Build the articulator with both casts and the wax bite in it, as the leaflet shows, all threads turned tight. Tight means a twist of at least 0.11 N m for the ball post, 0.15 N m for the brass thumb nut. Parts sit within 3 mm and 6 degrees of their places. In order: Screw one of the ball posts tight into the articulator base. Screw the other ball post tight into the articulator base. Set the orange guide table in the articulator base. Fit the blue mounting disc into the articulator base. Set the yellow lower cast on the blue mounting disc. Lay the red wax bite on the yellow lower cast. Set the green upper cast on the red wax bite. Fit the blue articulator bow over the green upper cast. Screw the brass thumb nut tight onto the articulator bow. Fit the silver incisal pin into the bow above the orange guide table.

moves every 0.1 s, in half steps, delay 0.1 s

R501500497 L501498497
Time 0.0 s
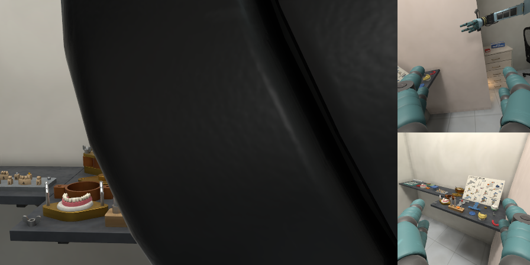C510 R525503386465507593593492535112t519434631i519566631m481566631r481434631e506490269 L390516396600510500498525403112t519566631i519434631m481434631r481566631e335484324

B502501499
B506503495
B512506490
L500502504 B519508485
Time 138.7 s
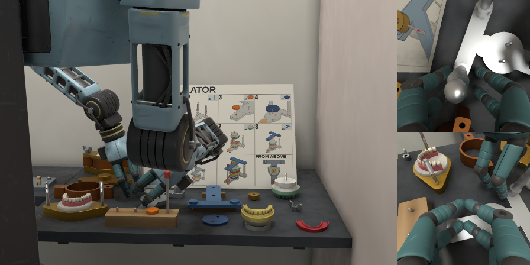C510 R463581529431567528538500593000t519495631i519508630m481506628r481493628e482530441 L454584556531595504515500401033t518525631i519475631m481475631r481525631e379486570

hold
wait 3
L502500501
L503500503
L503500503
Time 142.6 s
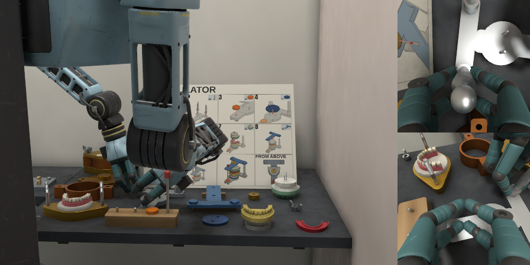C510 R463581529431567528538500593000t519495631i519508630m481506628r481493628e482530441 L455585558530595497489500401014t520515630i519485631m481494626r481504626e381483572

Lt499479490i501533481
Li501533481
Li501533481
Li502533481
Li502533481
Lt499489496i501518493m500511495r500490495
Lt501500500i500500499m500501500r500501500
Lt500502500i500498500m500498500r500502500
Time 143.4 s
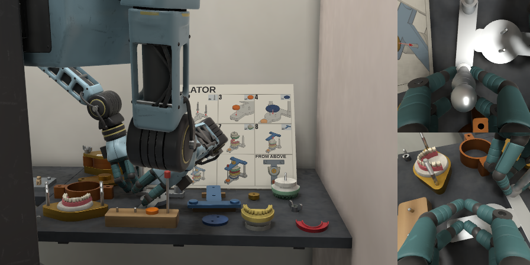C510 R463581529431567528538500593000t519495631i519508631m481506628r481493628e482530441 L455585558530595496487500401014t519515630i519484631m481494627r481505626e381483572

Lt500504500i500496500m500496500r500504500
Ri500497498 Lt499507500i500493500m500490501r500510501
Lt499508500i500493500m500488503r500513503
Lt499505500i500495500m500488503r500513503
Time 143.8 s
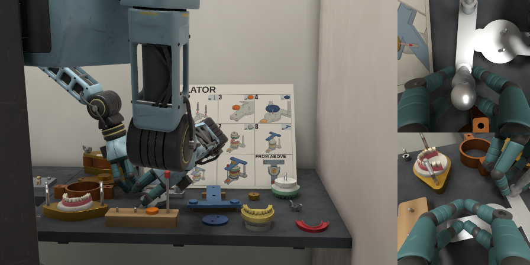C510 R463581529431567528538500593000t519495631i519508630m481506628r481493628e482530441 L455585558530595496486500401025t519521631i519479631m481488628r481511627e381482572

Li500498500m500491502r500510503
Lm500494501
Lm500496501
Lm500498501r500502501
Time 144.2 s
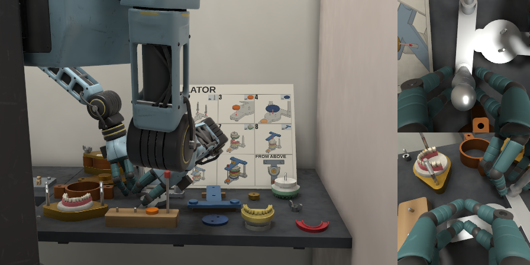C510 R463581529431567528538500593000t519495631i519508630m481506628r481493628e482530441 L455585558530595496486500401032t518524631i519476631m481477630r481523630e381482572

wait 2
R501492496t500498500i500501500m500506502r500494502 L501480498t500501500i500499500m500499500r500502500
R501472496t500480503i500518503m500523505r500477505 L501460498
R503448497t500465502i500536502m500542504r500459504 L501442498r500501500
R508434499498502499500t500462500i500540500m500542501r500458501 L500432497
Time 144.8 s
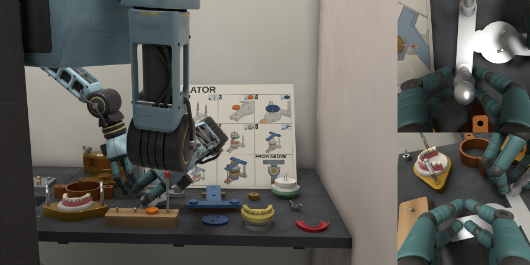C510 R464580529431567528538501593004t519491631i519511631m481512630r481488630e482531441 L455582558531595496486500401033t518525631i519475631m481476631r481525631e380481572

R535434505493510496500t500471498m500529499r500471499 L498430496
R567440513486520491500m500514498 L501428496
R597448517480530489500i500506499m500504499r500496499 L500430497
R612456515477536487500 L501430498
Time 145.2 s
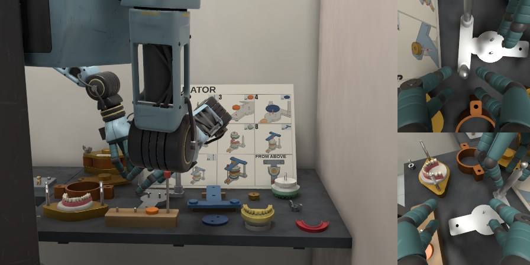C510 R468570530434569529542503591080t519452632i519548631m481550631r481449632e483531441 L454571558531595496486500401034t518525631i519475631m481475631r481525631e375476572

R618464501476542485500m500499500r500501500 L501430498e478466498
R618468486477548484500t500501500 L507430498500504500500e487468500
R616474469478552482500r500501500 L525434498505516507500e517472511
R612478458480554484500m500499500 L549440497511532512500
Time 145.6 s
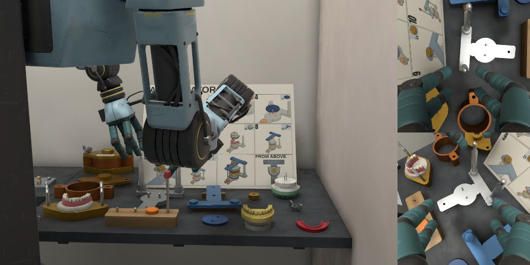C510 R487563532446578532562510578084t519450631i519550631m481551631r481449631e488530443 L455559559531595496486500401034t518525631i519475631m481475631r481525631e371471571

R612482452481556485500r500501500 L577454491516552518500
R610484451484558484500m500499500 L589472480518562522500
R605494444487560484500i500499500m500499500r500501500 L573504443515562523500
R596506437489562485500m500499500 L542532408513554519500
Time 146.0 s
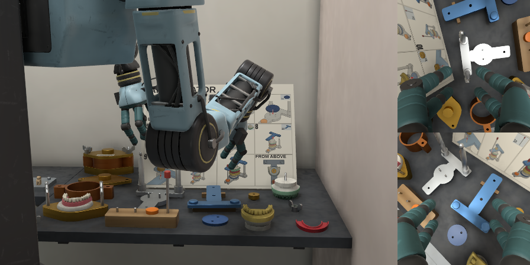C510 R506560525465586538584511554083t519451631i519550631m481550631r481450631e490531439 L465551558521598497463505407034t518525631i519475631m481475631r481525631e384469575

R581524424493562486500r500501500 L512552378510546516500
R565540414496560486500e449504433 L498560367507542514500
R549554408500558487500 L494564363505540512500
R538562412502552488500 L492566364503538513500
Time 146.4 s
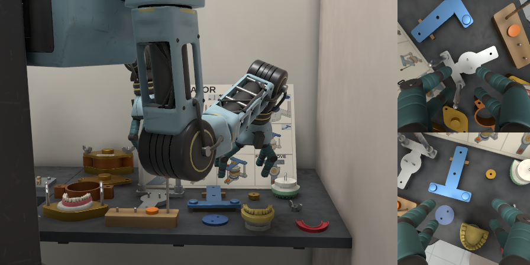C510 R521562514485589542598506521082t519451631i519549631m481550631r481450631e486531430 L470558541510599498437505422034t518525631i519475631m481475631r481525631e403472576

R527564432502540491500 L494564368503536513500
R517558454502526494500 L494560378503532513500
R506538477 L494554407501524508500
R502520488500506497500 L495548439501516506500
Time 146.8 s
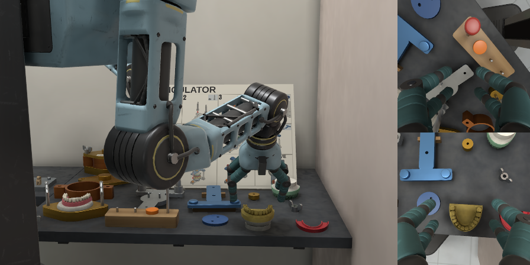C510 R527572503501589545600501496082t519451631i519549631m481550631r481450631e477531420 L469569520502600499422501437034t518525631i519475631m481475631r481525631e420481570

R498506496498502499500 L496532471
L496518489500504500500
hold
hold
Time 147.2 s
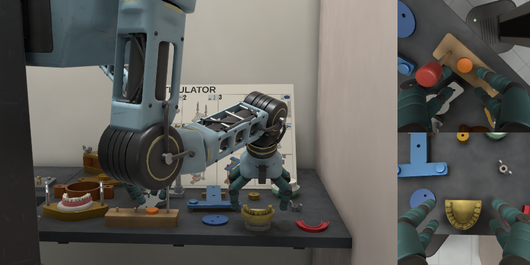C510 R528575501503589545600500494082t519451631i519549631m481550631r481450631e476530419 L468575512499600500418499443034t518525631i519475631m481475631r481525631e426486566

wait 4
R497500500
hold
hold
L496512499
R498498499 L496522499
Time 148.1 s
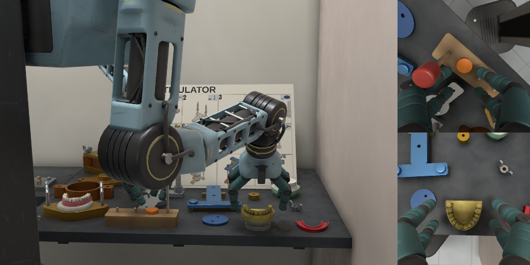C510 R527575502503589545600500494082t519451631i519549631m481550631r481450631e475530419 L468576512500600500418500443034t518525631i519475631m481475631r481525631e425486566

L496530499
L498526499
L498518499
hold
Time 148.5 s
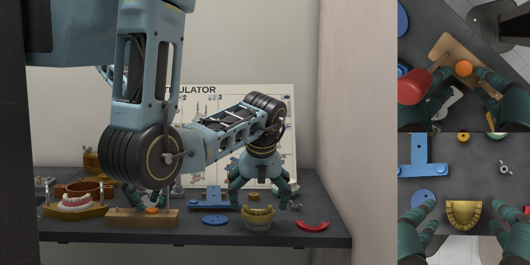C510 R527575502503589545600500494082t519451631i519549631m481550631r481450631e475530419 L468580512500600500418499443034t518525631i519475631m481475631r481525631e426488565

hold
hold
L498502499t500495500i500506500m500505500r500494500
Lt500498501i500502500m500502500r500498500
L498504499t500496500i500507499m500507499r500493499
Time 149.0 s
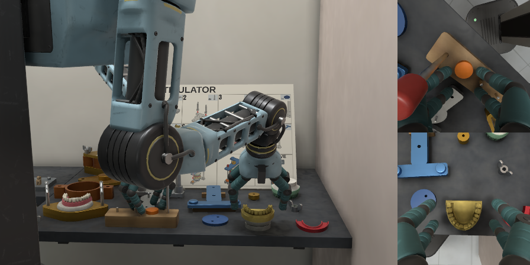C510 R527575502503589545600500494082t519451631i519549631m481550631r481450631e475530419 L468581512500600500418500443033t518524631i519476631m481476631r481524631e426489564

L497506497t500496499i500508498m500507498r500493498
Li500509498r500493498
Lt500496499m500505499r500495499
hold
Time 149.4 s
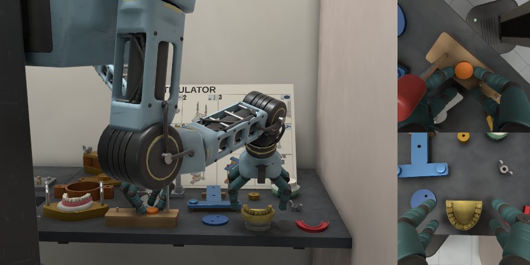C510 R527575502503589545600500494082t519451631i519549631m481550631r481450631e475530419 L468581512500600500418500443025t518521630i519480630m481483630r481517630e426489564

Lr500498500
Li500506499
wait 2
L497490500
L497474500
L497458503t500496500i500506499m500501500r500499500
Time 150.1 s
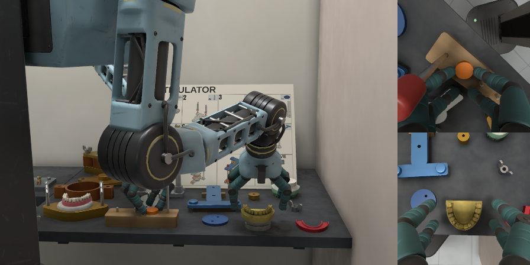C510 R527575502503589545600500494082t519451631i519549631m481550631r481450631e476530419 L468581512500600499418500443023t518520630i519481630m481486629r481514629e425489564

L497452510
L490460538t500497500i500503500m500502500r500498500
L484474567t500498501i500500502m500500502r500500502
L484488564t500499500i500500501m500500501r500500501
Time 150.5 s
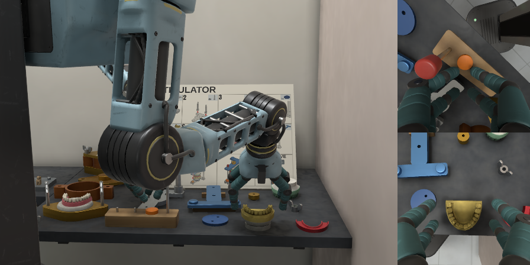C510 R527575502503589545600500494082t519451631i519549631m481550631r481450631e475530419 L467574514500600500418500443014t518517630i519486629m481486629r481513629e424485567

Lt500501501i500498502m500497502r500502502
Lt500498500i500502500m500502500r500498500
Lt500500501i500500501m500500501r500500501
Lt500498499i500504499m500503499r500497499
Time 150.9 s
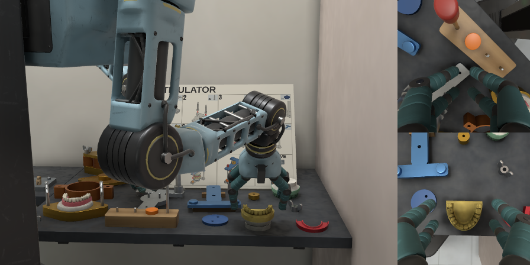C510 R527575502503589545600500494082t519451631i519549631m481550631r481450631e475530419 L465573523500600499418500443014t518516631i519485631m481486631r481514631e418482570

L499498494t500498499i500504499m500503499r500496499
L501496486t500502499i500499499m500499499r500501499
L506496471t500508500i500491500m500491500r500509500
L512498450t500511501i500486501m500487501r500514501
